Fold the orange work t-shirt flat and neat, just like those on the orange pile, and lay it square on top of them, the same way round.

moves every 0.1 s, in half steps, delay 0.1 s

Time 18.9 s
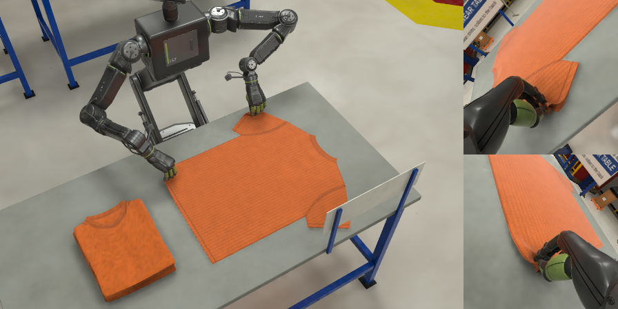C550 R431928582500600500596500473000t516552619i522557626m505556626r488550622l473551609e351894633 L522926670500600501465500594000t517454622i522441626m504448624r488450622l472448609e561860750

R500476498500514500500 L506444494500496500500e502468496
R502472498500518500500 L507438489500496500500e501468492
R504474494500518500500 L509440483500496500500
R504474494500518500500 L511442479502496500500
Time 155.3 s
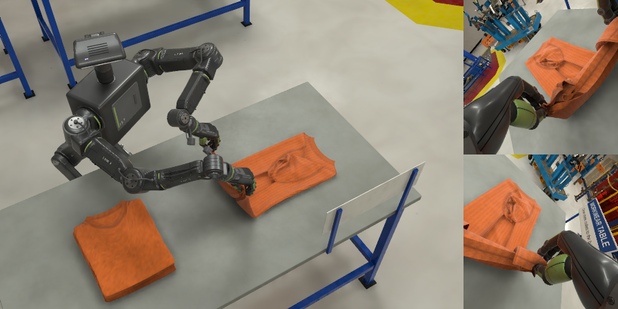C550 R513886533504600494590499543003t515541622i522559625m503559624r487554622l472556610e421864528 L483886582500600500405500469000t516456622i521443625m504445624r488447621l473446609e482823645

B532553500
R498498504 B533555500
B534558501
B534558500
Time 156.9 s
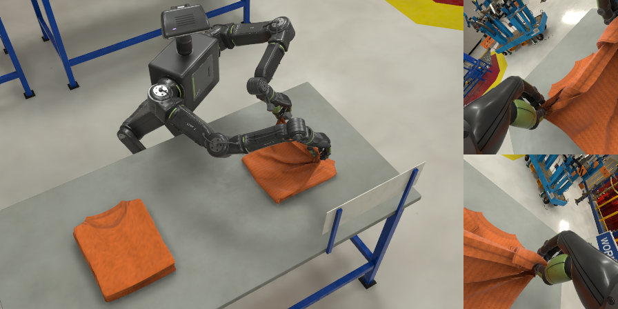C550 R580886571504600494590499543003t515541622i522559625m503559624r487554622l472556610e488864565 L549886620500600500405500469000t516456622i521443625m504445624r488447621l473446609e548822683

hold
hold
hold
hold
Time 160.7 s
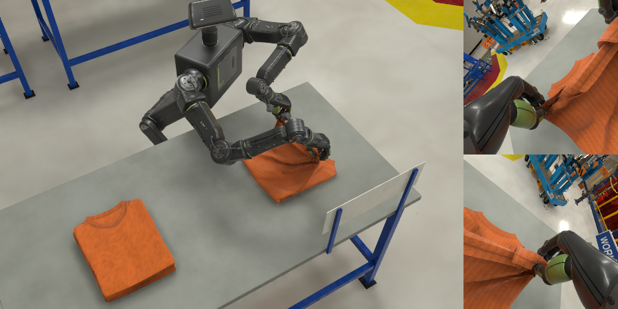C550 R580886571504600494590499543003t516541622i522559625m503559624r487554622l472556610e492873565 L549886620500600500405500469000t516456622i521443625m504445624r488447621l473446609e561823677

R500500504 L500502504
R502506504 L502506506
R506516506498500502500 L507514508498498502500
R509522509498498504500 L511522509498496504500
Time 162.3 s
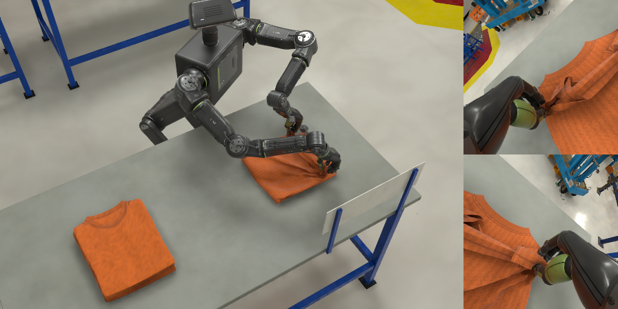C550 R592915578486599491587516546003t516541622i521559625m503558624r487554622l472556610e505878576 L562915628485599493412483456000t516456622i521443625m504445624r488447621l473446609e575842687

R505526508498498506500 L506526506496496504500
R502520504 L504520506498496502500
R502514504498500502500 L502512504498498502500
R500508502m501495499 L500506502498498502500
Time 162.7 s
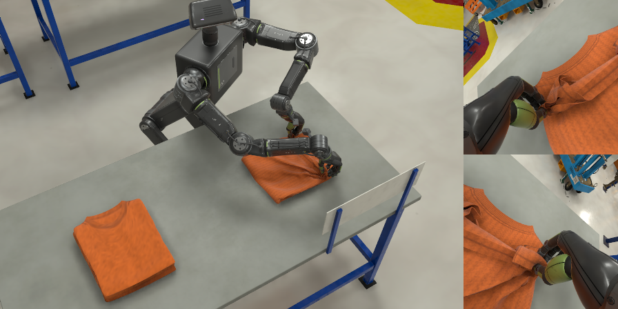C550 R593921578482598490586520546003t516541623i521559625m503558624r487554622l472556610e508878579 L564921629482598490414480454000t516456622i521443625m504445624r488447621l473446609e577846689

hold
R498498502500500500500
Rm500495498
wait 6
R500498504502500498500 L502498504502502498500t501488495m500503499
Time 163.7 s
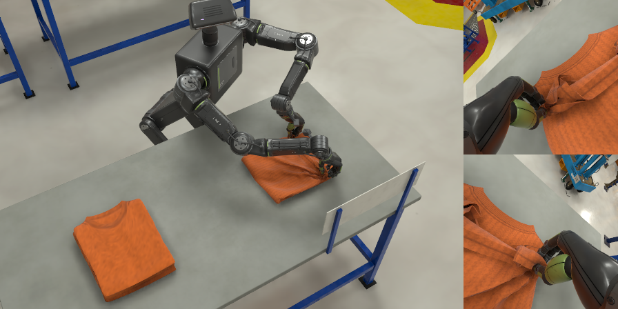C550 R593922579482598490586521546003t516541623i521559625m504558625r487554622l472556610e509878580 L564922629482598490414479453000t516456622i521443625m504445624r488447621l473446609e577847689

R504500506504500496500i499489497 L506500504504504494500t501495499i500506498m500501500r500497500l499497500
R504500506504500494500t501510497i499492498m500497499r500501500l500501500 L506500504504504494500t500505502i500500499m500497501r500494500l500494500
R505500508504500494500t500499500i499499499m500501500r500506500l500506500 L506500506502502494500t499512502i500495500m500493500r500490500l499491500
R505500508504500494500t499492501i500503500m500504500r500508500 L508500505502502494500t499513502i500494500m500493500l500493500
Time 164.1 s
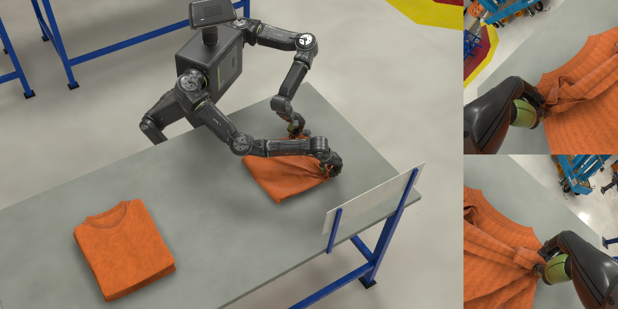C550 R594922579485599492587517547003t516540623i521559625m504558625r487555622l472556610e508879580 L565922629485599492412483455001t516459623i521443625m504443625r488443621l472441609e577846688

R507500508502500494500t499489501i500505500m500506500r500508500l500509500 L508500505504504494500t500510501i500494501m500494500r500494500l500494500
R506498506502500494500t500488501i500507500m500506500r500506500l500507500 L508500503504504494500t500506500i500496500m500496500r500496500l500495500
R507498508504500494500t500490501i500506500m500506500r500506500l500507500 L506500504502504494500t500505500i500495500m500495500r500495500l500494500
R505500508504500494500t500495500l500505500 L506500506502504494500
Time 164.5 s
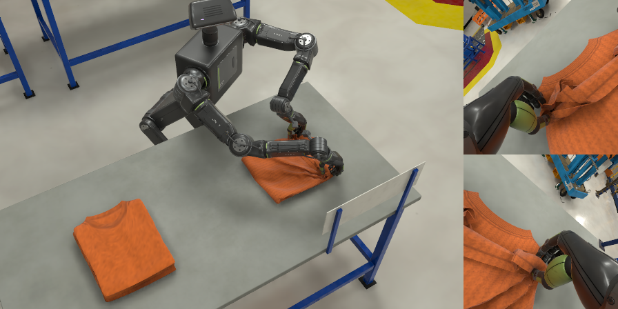C550 R596923581490599494587512547022t515528624i521565625m504565625r487564621l472567610e508881580 L567922630489599495411488457021t515471624i521435625m504435625r488435621l472433609e576846687

R505500508504500494500t500496500i500504500m500505500r500506500l500506500 L508498505503504492500t500505500i500495500m500495500r500495500l500495500
R504500506504500494500 L508498505503502492500
R506500506502500494500t500496500i500505500m500505500r500505500l500505500 L506500504502502494500t500505500i500495500m500495500r500495500l500495500
R506500506502500494500t500496500 L506502504502504494500
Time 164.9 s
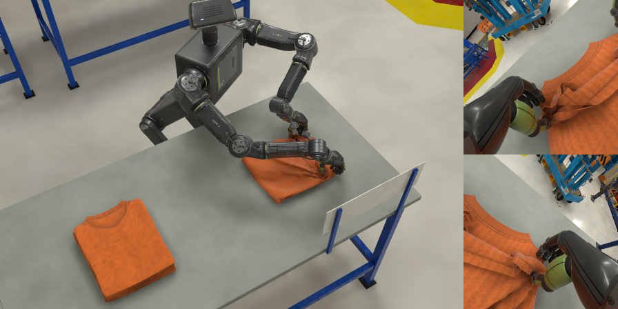C550 R598923582494600497588506547032t515523624i521570625m504570625r487571621l472573610e507882580 L570922631495600497409494459032t515476624i521430625m504430625r488429621l472427609e576845687

R507498508504500494500t500494500i500505500m500505500r500505500l500505500 L508500505504504494500t500505500i500495500m500495500r500495500l500495500
R505498508504500494500t500495500 L508500505504504494500
R505500508504500494500t500496500 L506500504502504494500t500503500
R505502508502500496500 L506500506t500502500
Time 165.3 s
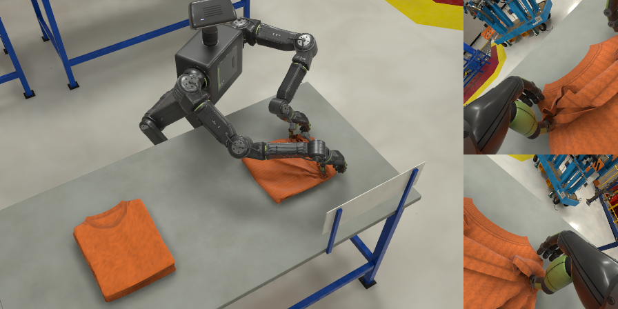C550 R600924583500600500588500548044t515517624i521575625m504576625r487576622l472578610e507884581 L572923631500600500407499462042t515482624i521424625m504424625r488424621l472422609e575845686

R509500509 L511500507
R515502513 L517502511
R521502519500502498500 L525502512500502500500
R522502521498502496500t501501500 L527502514
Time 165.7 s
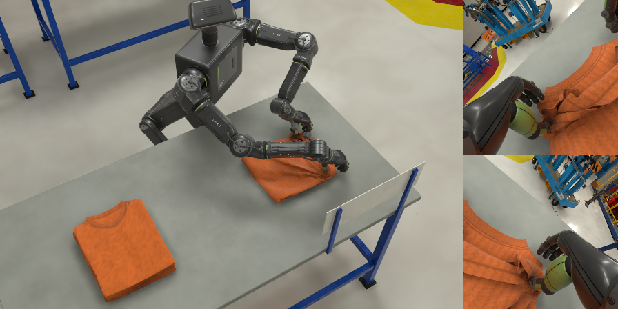C550 R603925585501600500588499547045t515515624i521576625m504576625r487577622l472579610e509883583 L576924633500600500407500463044t515483624i521424625m504424625r488424621l472422609e577845688

R522500521t501502500 L527502514500502498500t500499500
R521500519500502498500 L527500514
R521498519500502496500 L525498512502502498500
R521496519t500502501 L525496512
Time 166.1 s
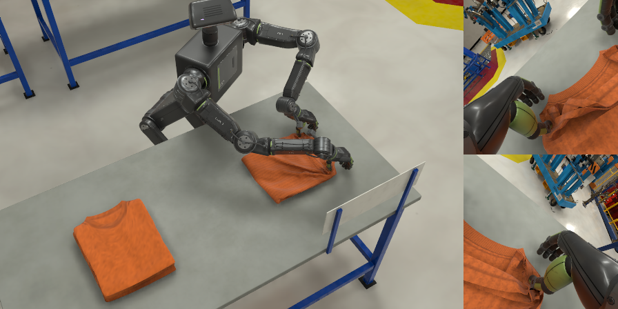C550 R608925589503600499589498546044t515517624i521576625m504576625r487577622l472579610e513882587 L582924636501600501407501464043t515482624i521424625m504424625r488424621l472422609e578844692

R519494519500502498500 L523496512500502498500
R517492517t500501500 L521492513
R515490515498502496500 L519490513500502500500
R513484511 L517486511500502498500
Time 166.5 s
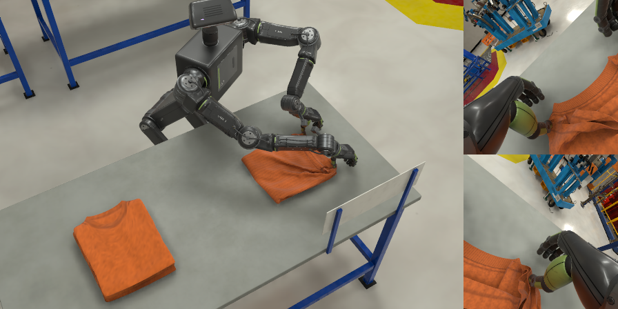C550 R612924592504600499589497545042t516518625i521576625m504576625r487577622l472579610e516880590 L586923638502600500406502465043t515482624i521424625m504424625r488424621l472422609e580843695

R509480511 L513482509500502498500
R507476510500502498500 L509478507
R502472506500502496500 L506474504500502500500
R498466502500502496500 L502468502502504498500
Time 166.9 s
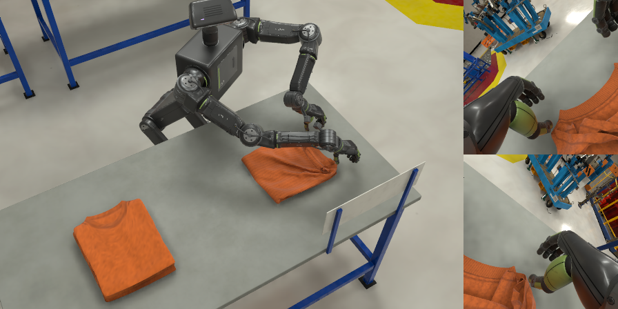C550 R615919594506600498590495544043t516518624i521576625m504576625r487577622l472579610e517878591 L590919640502600500406502467043t515482624i521424625m504424625r488424621l472422609e581840699

R494462500 L496462500
R492468499 L494468498
R494478498498500498500 L496480498
R496488500 L498490500
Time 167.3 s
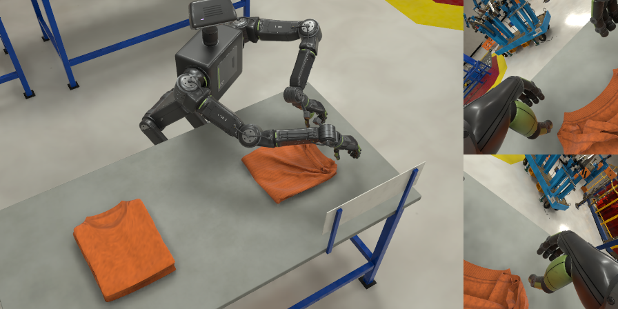C550 R614913594508600498590494543043t516518624i521576625m504576625r487577622l472579610e516877589 L589913639503600501405503468043t515482624i521424625m504424625r488424621l472422609e580837699

R496496502500500500500
hold
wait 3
R498498500 L496498500
hold
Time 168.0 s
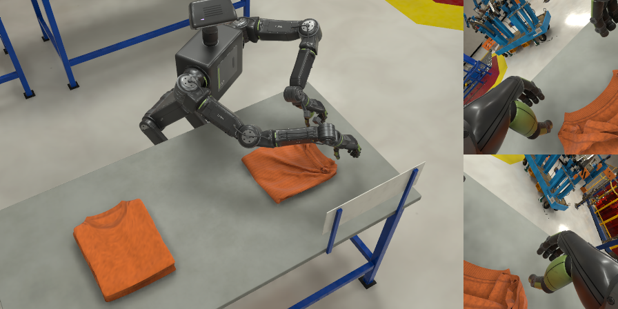C550 R614913594507600498590494543043t516518624i521576625m504576625r487577622l472579610e516877589 L589912639503600501405503468043t515482624i521424625m504424625r488424621l472422609e580836699

R496496500
hold
hold
hold
R490498499
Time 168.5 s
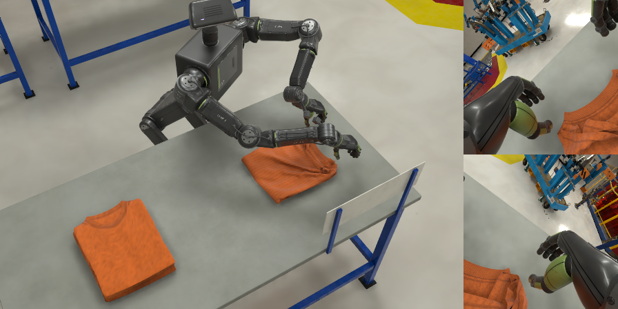C550 R614913594508600498590494543043t516518624i521576625m504576625r487577622l472579610e516877589 L589913639503600501405503468043t515482624i521424625m504424625r488424621l472422609e580836699

R480496497498500502500 L496496502500502500500
R463494493498500504500e480504471 L494496504
R447490486496500506500e465508460 L492494505500504500500
R430492479495498510500 L492494507500504500500
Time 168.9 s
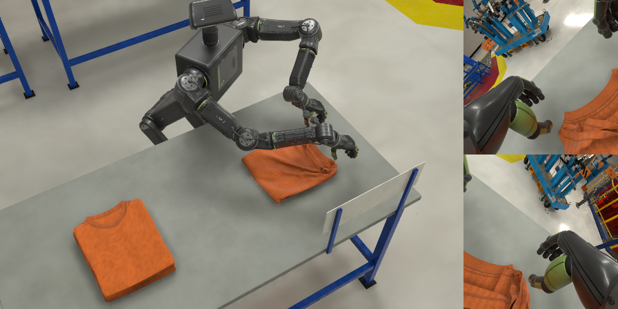C550 R610912593506600497590496544043t516518624i521576625m504576625r487577622l472579610e513879585 L588912640503600501405503469043t515482624i521424625m504424625r488424621l472422609e580836699

R420494480495498512500 L491494509500504500500
R418498478495498512500 L489494509500504500500
R420504478495498512500 L491494509498504500500
R430510481497498512500 L491494509500504500500
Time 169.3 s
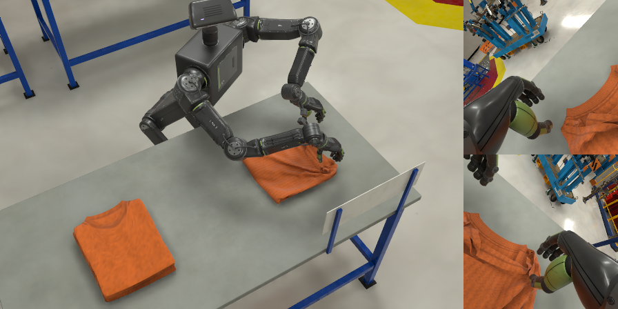C550 R591912587497600492589506545043t516518624i521576625m504576625r487577622l472579610e499883573 L586911641503600501404503473043t515482624i521424625m504424625r488424621l472422609e581835702

R439518484495498512500 L491494509500506500500
R453524487495498512500 L491494509500506500500
R461530491495498512500 L491494509500504500500
R476530496495498510500 L493494509500504500500
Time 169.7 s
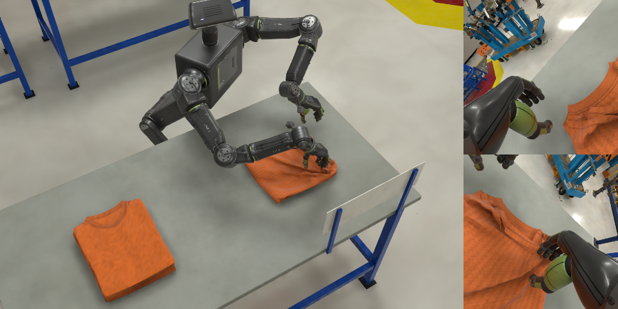C550 R578917583488599488588516545043t516518624i521576625m504576625r487577622l472579610e492885569 L584910643503600501403503476043t515482624i521424625m504424625r488424621l472422609e581834703

R488528499495500508500 L494496506
R496520502 L496496504500502500500
R500512504498500502500 L496498504
R502504504
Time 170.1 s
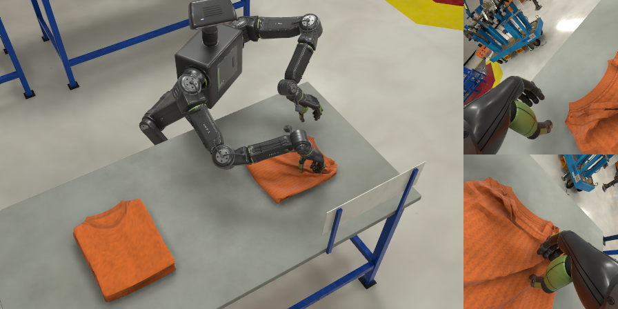C550 R576923582484598485587521545043t516518624i521576625m504576625r487577622l472579610e492887570 L583910643503600501402503478043t515482624i521424625m504424625r488424621l472422609e581833704

R504500504
R509498507
R515500511
R523500516500498498500
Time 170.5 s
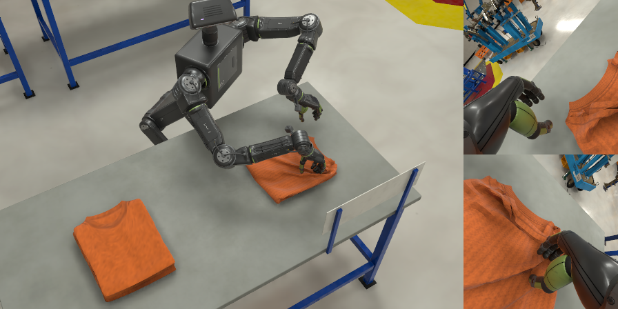C550 R577923583483597485587522545043t516518624i521576625m504576625r487577622l472579610e493887571 L583910644503600501402503478043t515482624i521424625m504424625r488424621l472422609e581833704

R529500520
R531500520502500498500
R531500520
R532500522500500496500
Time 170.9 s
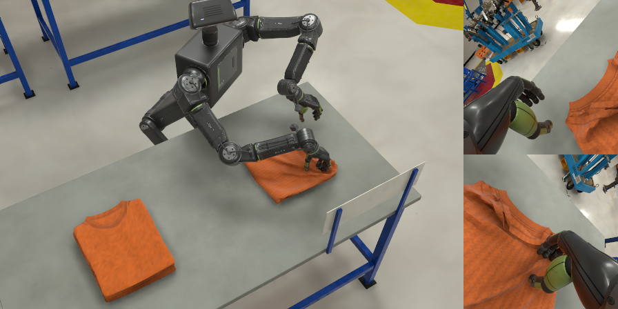C550 R584924587484598486586521546043t516518624i521576625m504576625r487577622l472579610e500886576 L583910644503600501402503478043t515482624i521424625m504424625r488424621l472422609e581833704

R534500522
R534498522500500496500
R534498522r501500500
R534498522500500498500
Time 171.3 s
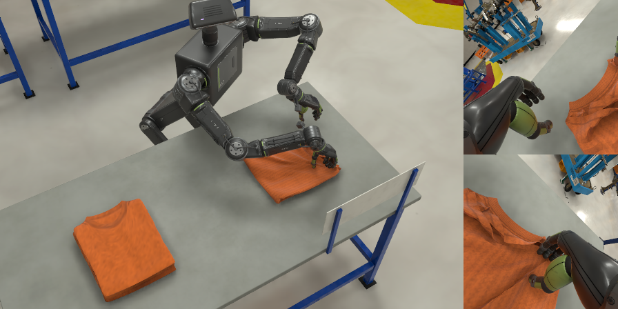C550 R592924591487598485587519546043t516518624i521576625m504576625r487576621l472579610e506884581 L583910644503600501402503478043t515482624i521424625m504424625r488424621l472422609e581833704

R533496520500500496500
R531494520
R529490518
R527488516500500496500
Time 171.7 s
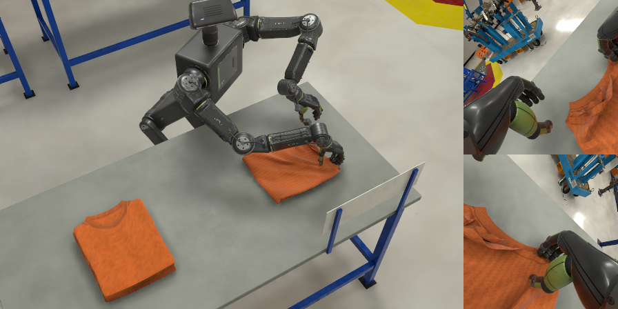C550 R600924596488598486587517546042t516518624i521576625m504576625r488576621l472579610e512882586 L583910644503600501402503478043t515482624i521424625m504424625r488424621l472422609e581833704

R525486514
R523482512
R519478511500500496500
R515474509
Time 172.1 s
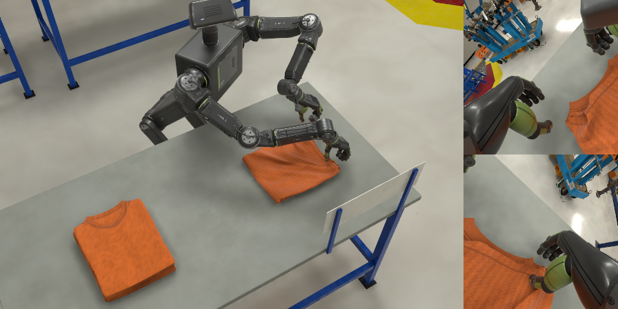C550 R606921598490598486587516546042t516518624i521576625m504576625r488576621l472579610e517878590 L583910644503600501402503478043t515482624i521424625m504424625r488424621l472422609e581833704

R510472505
R504474504502500498500
R500476500
R500480498500500498500
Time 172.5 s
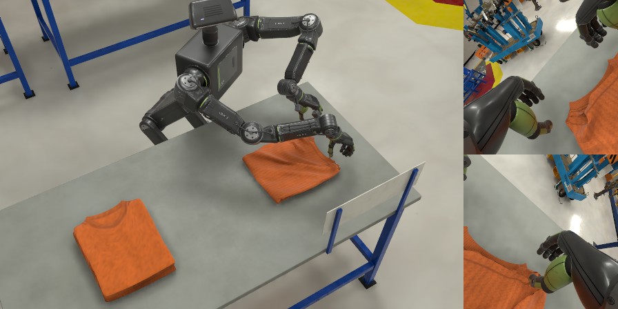C550 R608916599491599486588514546042t516518624i521576625m504576625r488576621l472579610e518876591 L583910644503600501402503478043t515482624i521424625m504424625r488424621l472422609e581833704

R498488500
R498494500
hold
hold
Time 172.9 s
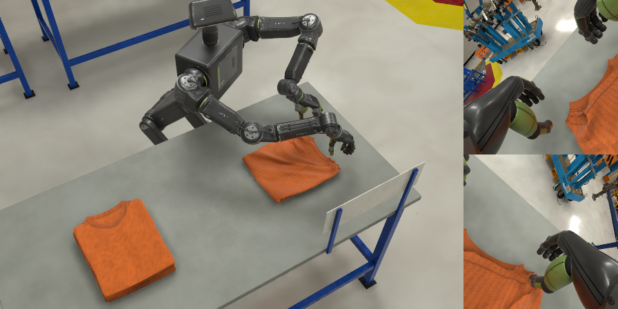C550 R608914599492599486588514546042t516518624i521576625m504576625r488576621l472579610e518875591 L583910644503600501402503478043t515482624i521424625m504424625r488424621l472422609e581833704

hold
R496496496t499498500i500502500m500502500r499502500l500501500 L496498496t500502500i500498500m500498500r500498500l501498500
R493496488502498500500t499496500i500504500m500504500r499504500l500504500 L493500492498498500500t500504500i500496500m500496500r500496500l501496500
R492498476504498498500 L491504485498494502500
R490502469506498498500t500495500i500504500m500504500r500504500l500504499 L488508479498490504500t500504500i500496500m500497500r500496500l500496500
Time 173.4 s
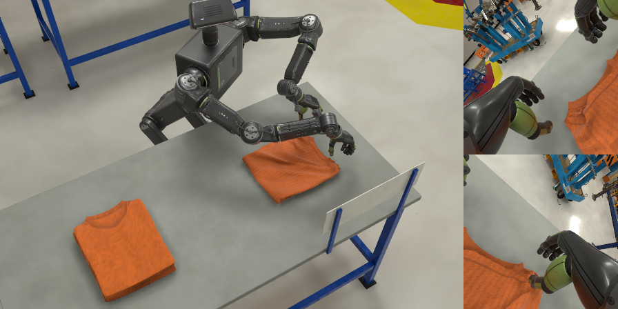C550 R608913598492599486587513547046t515517624i521578625m504578625r487578621l472580610e518874590 L583910643503600500403503478047t515484624i521422625m504422625r488422621l473420610e581834703

R490506467506498498500t500497500 L486514477498488504500
R490508469506498498500t500496500i500504500m500503500r500504500l500503500 L488516479498488504500t500504500i500497500m500497500r500496500l500497500
R492510476508498499500 L491518483498490506500
R493514482508498497500t500496500i500503500m500504500r500504500l501501501 L493520488498490506500t500504500i500497500m500496500r500497500l500497500
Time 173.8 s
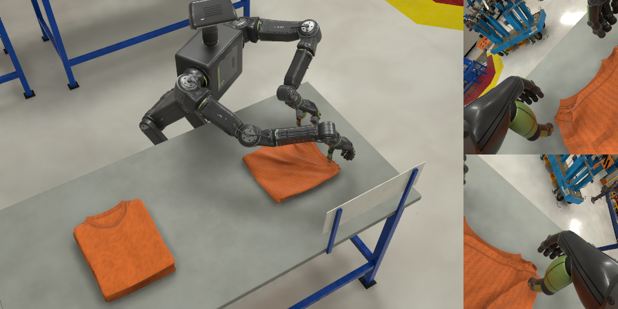C550 R606915591494599491587510549055t515512624i521582625m504582625r487582621l472585609e516875587 L581913638500600499405499470054t515488624i521418625m504419625r488417621l473415610e579837697

R495516488506498498500i500502500l501502500 L493522492498490504500
R495518492504498500500 L496520496498490502500
R498512498504498500500 L498516498498492502500
R498508500 L500510500500496502500
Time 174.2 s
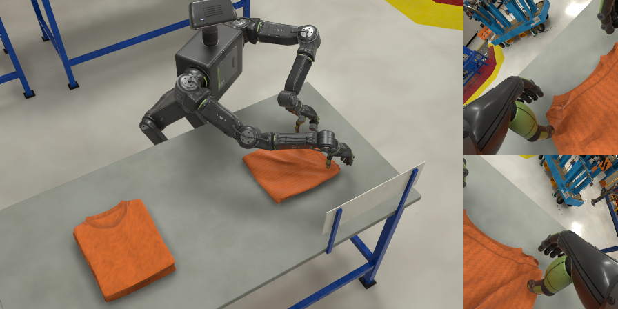C550 R606919588495600496586506550062t515508624i521585625m504585625r487586621l473587609e515876587 L579918635496600498407496462061t515491624i521415625m504415625r488415621l472412609e579841694

R498504502 L498504502500498502500
R498504502500500498500 L498504502
R498510502 L498508502
R496514502 L500514502
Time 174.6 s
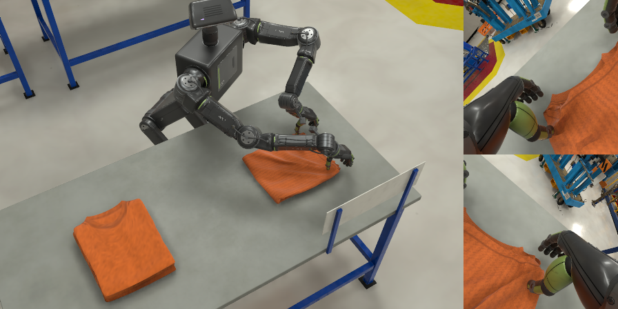C550 R606921587496600497586505551062t515508624i521585625m504586625r487586621l473588609e515878588 L579921635495600498408494460061t515492624i521415625m504415625r488415621l472412610e579843693

R496516502 L500516502
R498514500 L498516502
R498514502 L498516500
R498514502 L498514500
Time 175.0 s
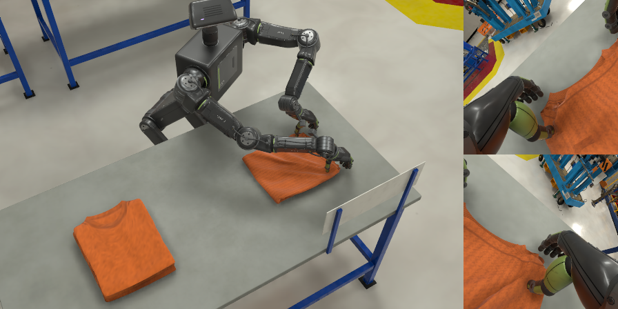C550 R606925587496600497586505551062t515508624i521585625m504586625r487586621l473588609e515879588 L579925635495600498408494460061t515492624i521415625m504415625r488415621l472412610e579845693

R498512502 L498510502
R498506502 L498506502
hold
Rt501501500 Lt501500500
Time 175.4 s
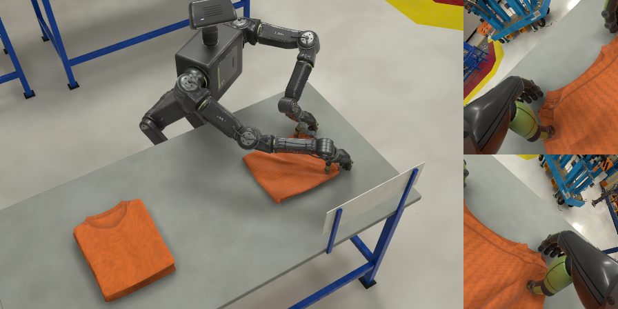C550 R606927587496600497586505551063t514508624i521585625m504586625r487586621l473588609e515879589 L579927635495600498408494460061t515492624i521415625m504415625r488415621l472412610e579846692

hold
hold
R498500502500500502500
R498502502 L498500500
R498502502498500504500t501501500 L498502500
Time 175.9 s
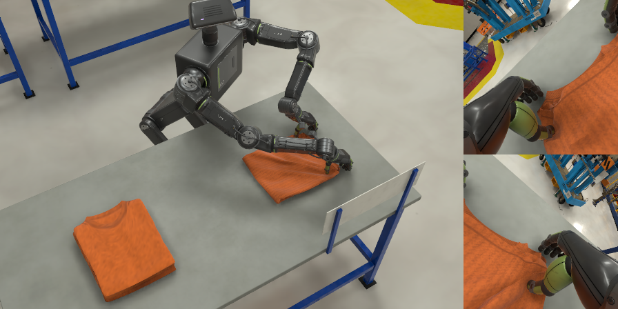C550 R606927587495600497586506551062t515508624i521585625m504586625r487586621l473588609e516879589 L579927635495600498408494460061t515492624i521415625m504415625r488415621l472412610e579847692

R498502502496500504500 L498504498
R498502504496500504500
L498502500
R498502502t502501500
